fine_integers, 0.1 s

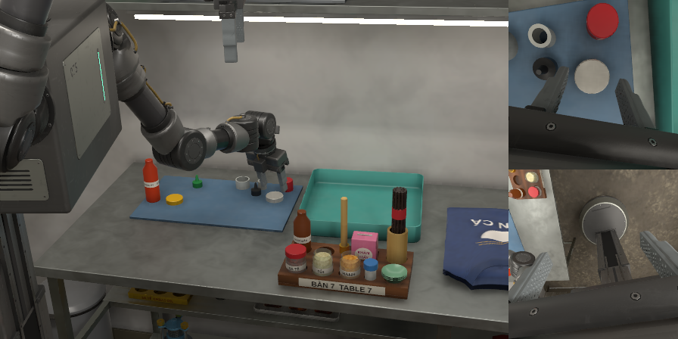R 385 33 657, 0 0 -100, 0 -100 0, 110. L 392 717 55, 15 22 -96, 84 -54 0, 60. Base. Camera 531 -1203 1004, -9 90 -42, 100 8 -5
38524,3265,65651,31409,-14,-8,11000,39172,71728,5549,-26242,-14431,-3570,5961,0,0,0

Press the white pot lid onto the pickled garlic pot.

38509,3277,65652,31409,-13,-6,11000,39175,71649,5419,-26242,-14428,-3562,5961,19,1,0
